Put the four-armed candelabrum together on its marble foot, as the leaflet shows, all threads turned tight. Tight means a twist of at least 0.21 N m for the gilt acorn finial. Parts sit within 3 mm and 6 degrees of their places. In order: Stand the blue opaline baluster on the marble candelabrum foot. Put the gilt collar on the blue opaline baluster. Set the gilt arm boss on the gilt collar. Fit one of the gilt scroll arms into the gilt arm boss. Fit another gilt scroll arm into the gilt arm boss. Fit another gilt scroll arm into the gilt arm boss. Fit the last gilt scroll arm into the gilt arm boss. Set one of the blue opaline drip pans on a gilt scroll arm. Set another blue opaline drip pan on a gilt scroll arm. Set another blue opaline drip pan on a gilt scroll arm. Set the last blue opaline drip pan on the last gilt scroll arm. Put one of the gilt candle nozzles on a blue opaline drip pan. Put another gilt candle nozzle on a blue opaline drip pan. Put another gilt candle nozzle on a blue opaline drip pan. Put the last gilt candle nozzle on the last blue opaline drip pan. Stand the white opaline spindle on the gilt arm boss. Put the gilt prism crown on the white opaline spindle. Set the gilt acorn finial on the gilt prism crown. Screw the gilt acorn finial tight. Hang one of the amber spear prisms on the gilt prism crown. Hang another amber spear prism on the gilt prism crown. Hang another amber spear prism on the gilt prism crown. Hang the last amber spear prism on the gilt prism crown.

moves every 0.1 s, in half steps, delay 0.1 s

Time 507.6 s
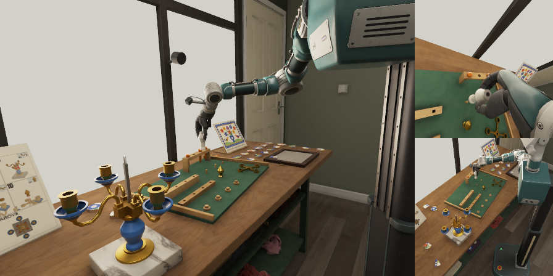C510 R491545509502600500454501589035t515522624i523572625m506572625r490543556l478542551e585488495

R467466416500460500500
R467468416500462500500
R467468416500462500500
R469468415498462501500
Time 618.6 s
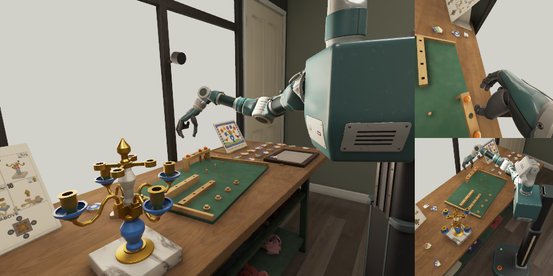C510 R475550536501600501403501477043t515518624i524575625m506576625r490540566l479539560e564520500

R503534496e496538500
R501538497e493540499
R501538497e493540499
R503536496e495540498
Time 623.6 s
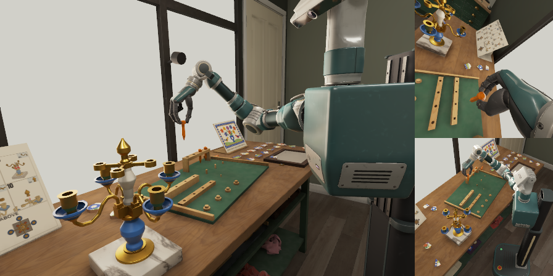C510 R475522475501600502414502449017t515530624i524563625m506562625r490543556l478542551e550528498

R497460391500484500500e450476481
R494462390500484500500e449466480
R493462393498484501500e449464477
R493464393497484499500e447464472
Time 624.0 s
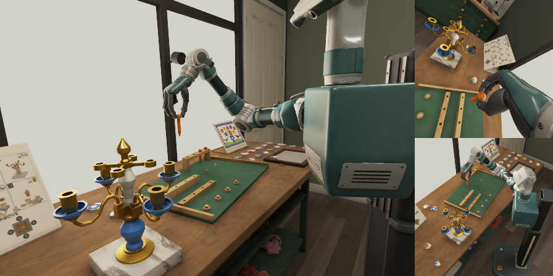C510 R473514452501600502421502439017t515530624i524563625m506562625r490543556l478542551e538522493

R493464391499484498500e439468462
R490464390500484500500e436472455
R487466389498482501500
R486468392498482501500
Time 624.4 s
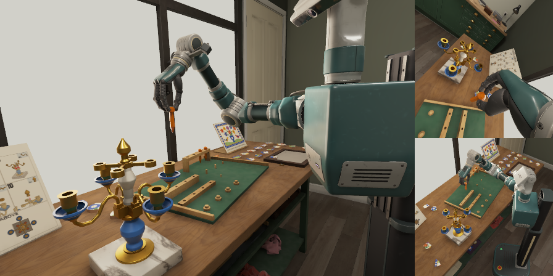C510 R470506429501600502429502430017t515530624i524563625m506562625r490543556l478542551e523515483

R486470392500484500500
R485474390500484500500
R483476389498484501500
R481480390499484503500
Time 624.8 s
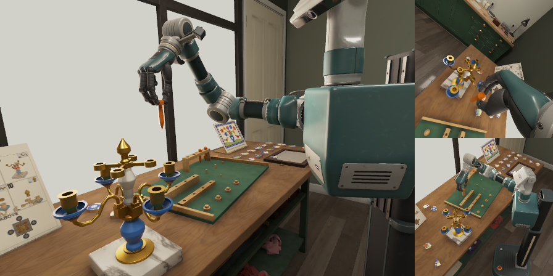C510 R466500405502600501438502421017t515530624i524563625m506562625r490543556l478542551e510508468

R480484389499484503500
R478492389500484500500
R476500390500484500500e468480422
R475512391498486501500e477474435
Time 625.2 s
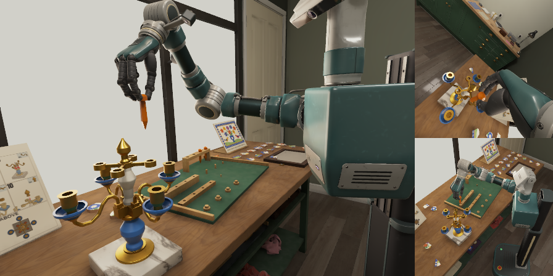C510 R461498382501600502448502415017t515530624i524563625m506562625r490543556l478542551e501503451

R475532400499488503500e483488446
R478552415499492503500
R484560443498494501500
R491554471
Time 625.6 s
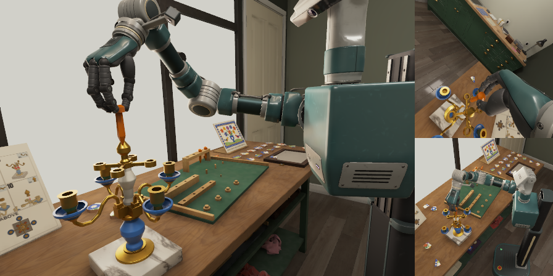C510 R455506362500600502455502411017t515530624i524563625m506562625r490543556l478542551e498504441

R500532491
R504510498
hold
hold
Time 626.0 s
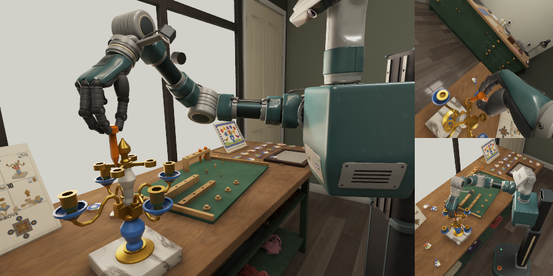C510 R454511360500600501456501410017t515530624i524563625m506562625r490543556l478542551e498507441

R500508500
R501520502499500498500
R503534501
R504542498
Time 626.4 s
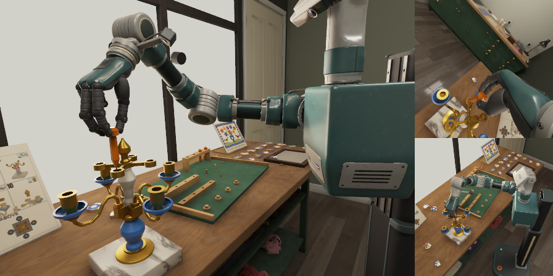C510 R454514361501600500456501410017t515530624i524563625m506562625r490543556l478542551e498510442

R504548498
R502548499
R502544499
R503538496
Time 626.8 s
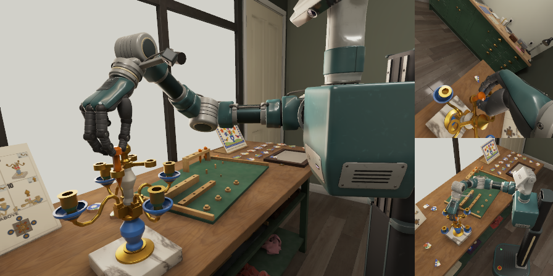C510 R454525361501600500456501410017t515530624i524563625m506562625r490543556l478542551e498517444

R503530496
R504520498
R502510499t499512497i499494499m501495499
hold
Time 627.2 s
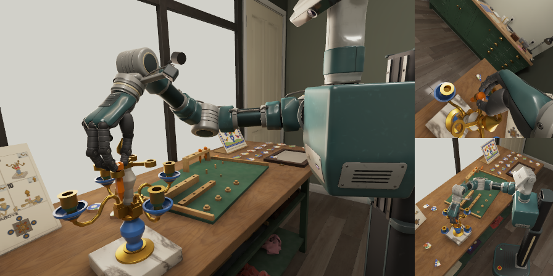C510 R455531361501600500456501410017t515530624i524563625m506562625r490543556l478542551e499520445

hold
hold
R503502496t501509498i499496499m500496499
Rt500503499i500499499m500499499
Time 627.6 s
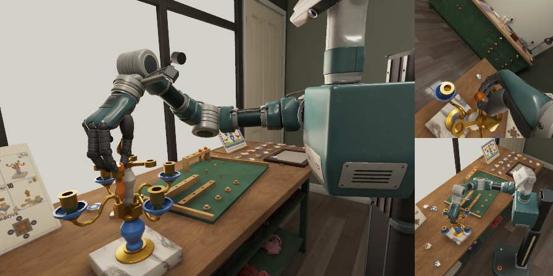C510 R454530361501600500456501410017t513530624i523562625m507562625r490543556l478542551e499520445

Rt500499500i500501500m500501500
Rt500499500i500502500m500502500
Rt500499500i500502500m500502500
Rt500498500i500503500m500503500
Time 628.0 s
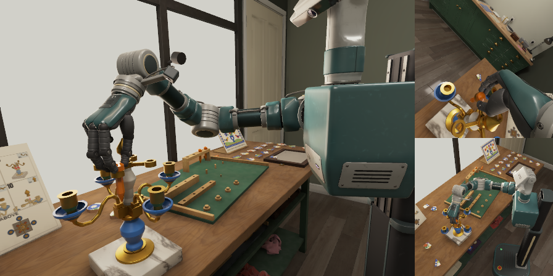C510 R455531361501600500456501410021t513528624i524564625m507563625r490543556l478542551e499520445

Rt501495500i500506500m500507501r500499501l500499501
Rt501493500i500507500m500509501r500499502
Rt501495500m500506500r500498506l500499504
Rt501498500r500499504l501499503
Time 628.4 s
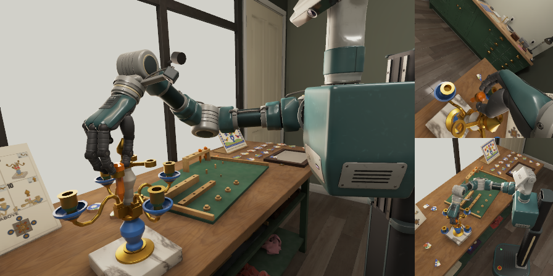C510 R455531361501600500456501410034t514522624i524570625m507572626r490542557l478541552e499520445

Rr500499506l501499506
Rm499500500r500499505
Rr500498503l501499504
Rr500500502l500500502
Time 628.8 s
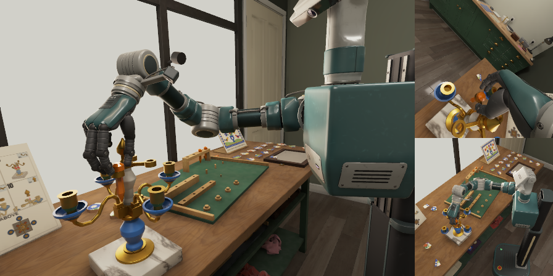C510 R455531361501600500456501410036t515521624i524572625m506573625r490540565l479539558e499520445

Rr500500501l500500501
R502496499
R502474499
R502452499
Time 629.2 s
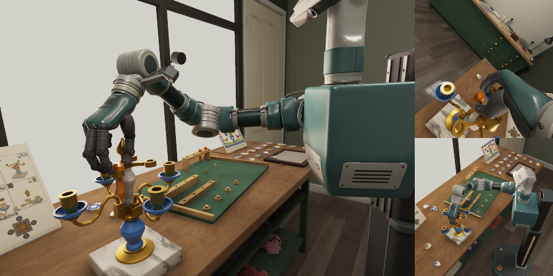C510 R454529361501600500456501410036t515521624i524572625m506573625r490540566l478539559e499519445

R501446502
R499456503
R499474503
hold
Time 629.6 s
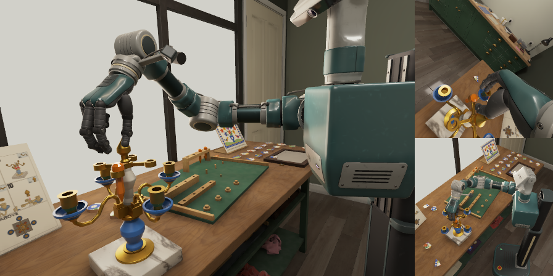C510 R454520362501600500456501410036t515521624i524572625m506573625r490540566l478539559e498513444

hold
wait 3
Rt500497501i499505502m500495498
Rt500486501i497516502m499483487
Rt500475500i495526500m499472467
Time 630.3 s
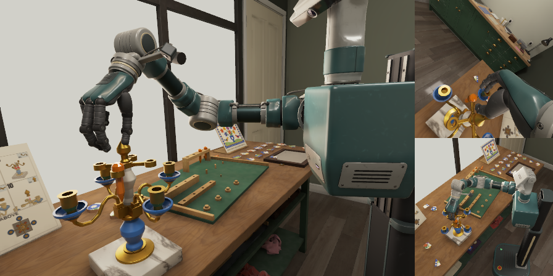C510 R454520362501600500456501410040t515517625i522579627m505565621r490540566l478539559e498513444

Rt501472498i495526497m500479459
Rt501480497i495517496m501491467
Rm501498486
Rt500497499m501499494
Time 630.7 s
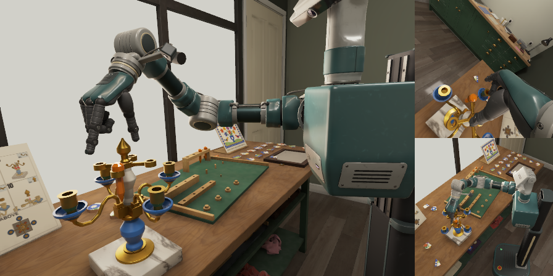C510 R454520362501600500456501410070t515489623i516604624m506543577r490540566l478539559e498513444

Rm500500497
hold
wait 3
R501494497t500502501i500499500
R497472499500502500500t500511501i499494501e499476494
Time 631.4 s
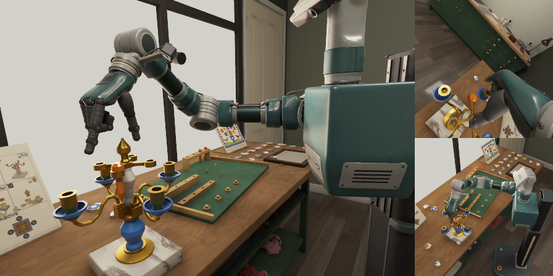C510 R454519362501600500456501410071t515488623i516604624m506543575r490540566l478539559e498513443

R490450507t500516501i499490500e500458496
R480450540501504502500t500514500i500492499e506468511
R471462574501506502500t500512500i500494499e510478531
R469480600501510502500t500513500i500492500
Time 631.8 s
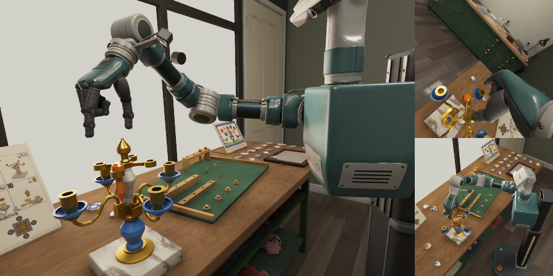C510 R450511368501600501454501411048t515505624i515591625m506543575r490540566l478539559e499507446

R473488604502514504500t500513500i500488500
R480504603504516503500i500489500
R483506601505518504500t500502500i500490500
R488510601505518504500t500501500i500495500
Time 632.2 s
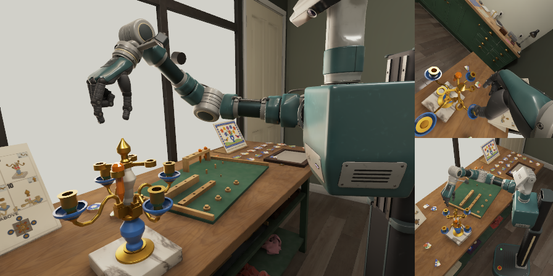C510 R445509391499600502445501417028t515518624i515578626m506543575r490540566l478539559e505508459

R491512604504518503500t500498500i500499500
R493516603504518503500t500508499i500491499m500500499r500500499l500500499
R495518602505518504500t500501500i500499500m501500500r500500501l501500500
R498520603505518504500t500506499i500494499m500500499r499500500e543516556
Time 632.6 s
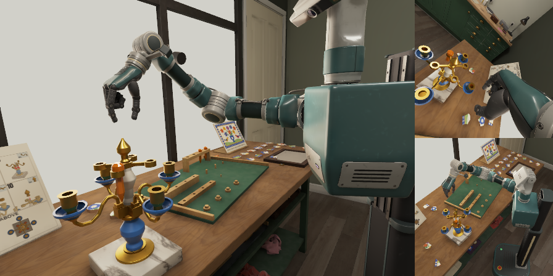C510 R443513414497600505434501425021t515521624i515571625m506543574r490540565l478539559e512512472

R502520603504518503500t500498500i500503500m500500501r500500501l500500501e548512556
R506522601504518503500
R505524599504518503500
R507524600504518503500
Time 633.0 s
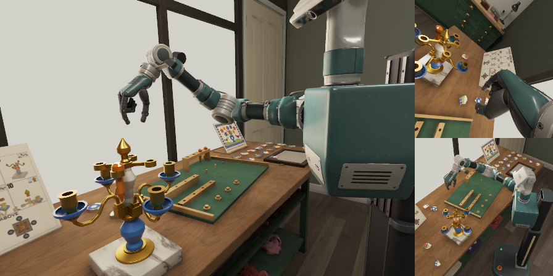C510 R443517437495600508424501435023t515520624i515573625m506543575r490540566l478539560e523515483

R510526601504518503500
R513526602505518504500
R514526601506518503500
R518528599505518502500
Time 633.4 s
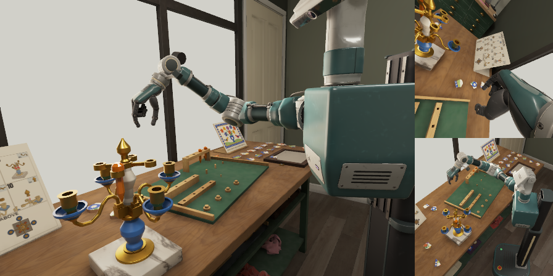C510 R446523460494599511416501446024t515520624i515574625m506543575r490540566l478539560e534519491

R519530596505518502500e555508532
R522528597504518503500
R524528598504518503500
R526530597505518502500
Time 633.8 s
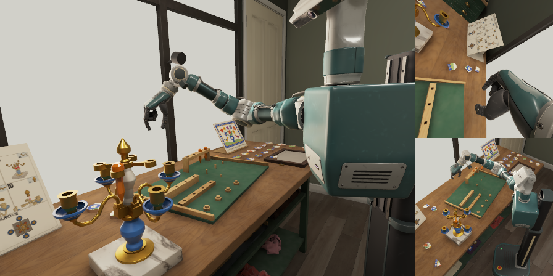C510 R450530482494599515410501457024t515520624i515574625m506543575r490540566l478539560e545520497

R528530596505520502500
R530530595505518502500
R531530594505518502500
R536532594505518502500
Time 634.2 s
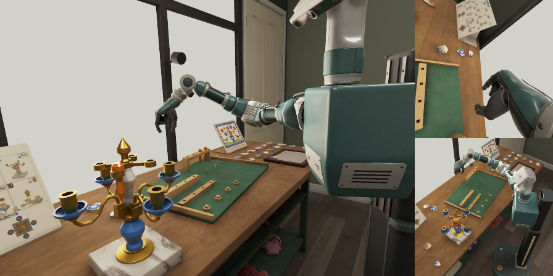C510 R456537503496598519405502470024t515520624i515574625m506543575r490540566l478539560e556522501

R538532593505518502500
R539530592505518502500
R541530591505518502500e541492510
R543532590504518500500
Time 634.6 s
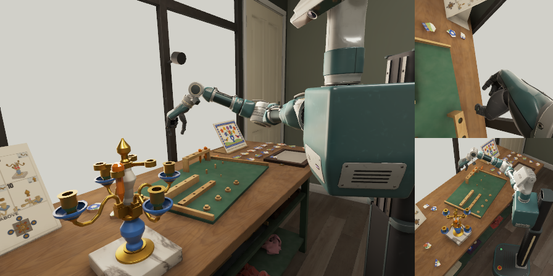C510 R465544524498597522401501484024t515520624i515574625m506543575r490540566l478539560e566522503

R545532589504518500500
R546534587505518502500
R547532586505518502500
R552532586504518500500
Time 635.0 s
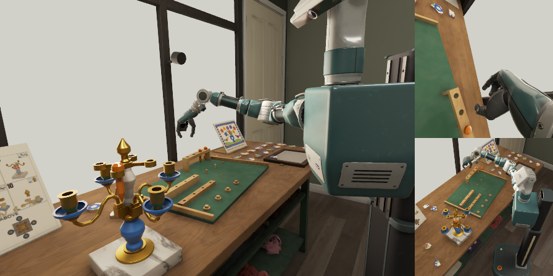C510 R475551544500597526400501497024t515520624i515574625m506543575r490540566l478539560e573521504

R554534585506518499500
R556536581506518499500
R557536579504518500500
R559538578504520500500
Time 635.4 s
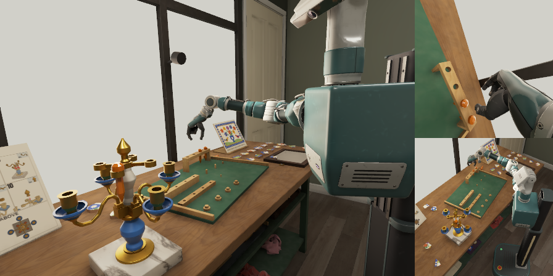C510 R487559563505596529401502511024t515520624i515574625m506543575r490540566l478539560e577521504

R560542575506518499500
R563546573506516499500
R563550569504514500500
R558558560504510500500
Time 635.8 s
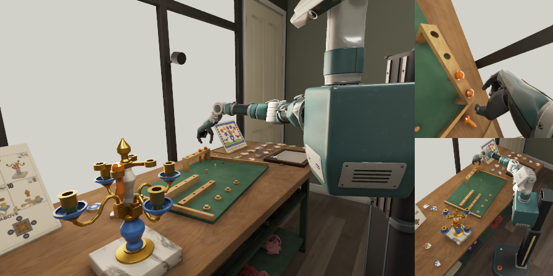C510 R500569579509595531403502523024t515520624i515574625m506543575r490540566l478539560e579522504

R553566549503506501500
R536564531502504499500
R520552512
R509528500
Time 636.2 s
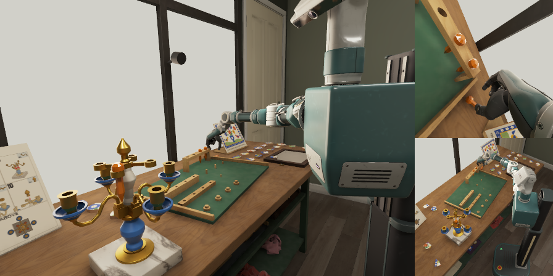C510 R509583589511594531404502527024t515520624i515574625m506543575r490540566l478539560e577527504

hold
R502498495
hold
R500500496
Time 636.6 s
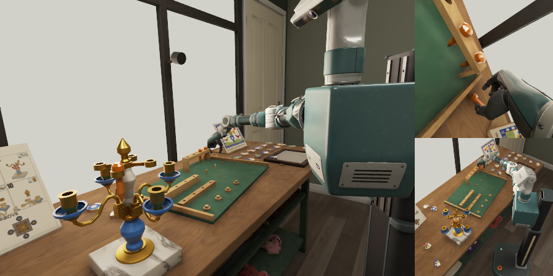C510 R510585589511594532404502527024t515520624i515574625m506543575r490540566l478539560e576527504

R503514496501500502500
R504530498
R505536502501502502500
R503534501
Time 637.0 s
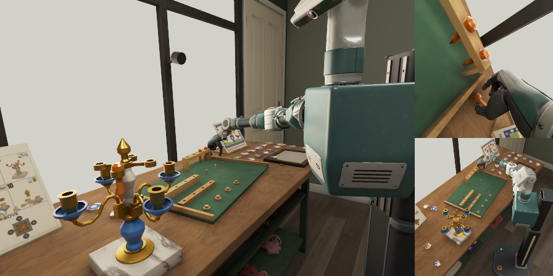C510 R510591590510594532404501528024t515520624i515574625m506543575r490540566l478539560e574530503

R502518499
hold
hold
hold
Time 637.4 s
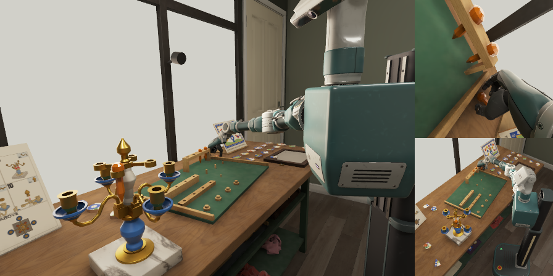C510 R510593591510594532404500528024t515520624i515574625m506543575r490540566l478539560e573532502

R503498494
hold
Rt500505500i500495500
Rt500511500i500489500
Rt500511500i500489500
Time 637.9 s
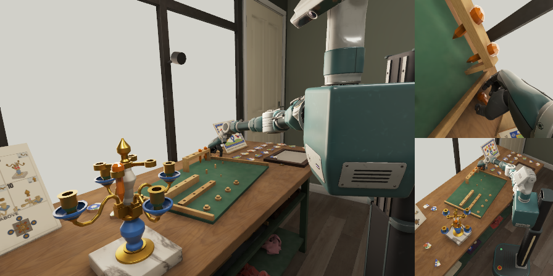C510 R510593591510594532404500528020t515522624i515571625m506543575r490540566l478539560e573532503

Rt500510500
Rt500498500i500499500
Rt500501499i500495498m500500499r500500499l500500499
Rt500506498i501490497m500500497r500500497l501500497
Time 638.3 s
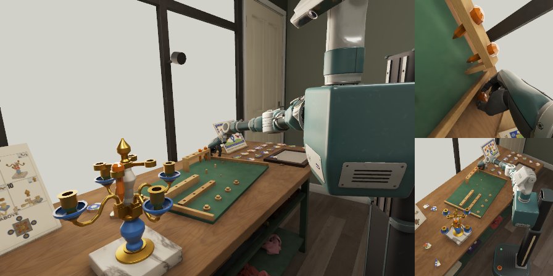C510 R510593590510594532404500528011t515528624i515565626m506543575r490540566l478539560e573532503

Rt501511497i502490497
Rm500500497r500500497l501501497
Rt501512497m500500497r500500497
Rt501511497i501491497m500500497r500500497l500500498
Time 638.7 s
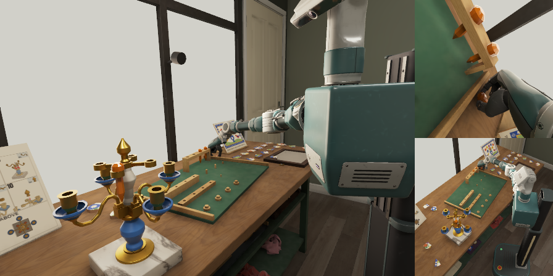C510 R510593591510594532404500528009t515529624i516563625m506543571r490540563l479540556e573532503

Rm500500497r500500497l500500498
Ri501490497m500500497r500500497l500500498
hold
Rm500500497r500501498l500501498
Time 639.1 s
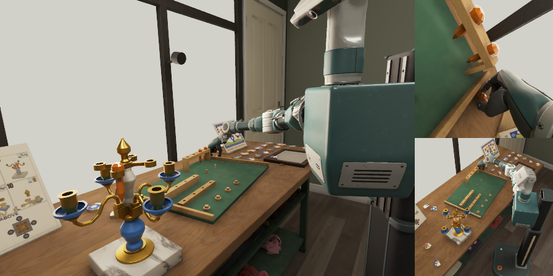C510 R510593591510594532404500528009t515529624i516563625m507543567r490540559l479540554e573532503

R503494494
R503492492
Rm500501498r499501499l500501499
hold
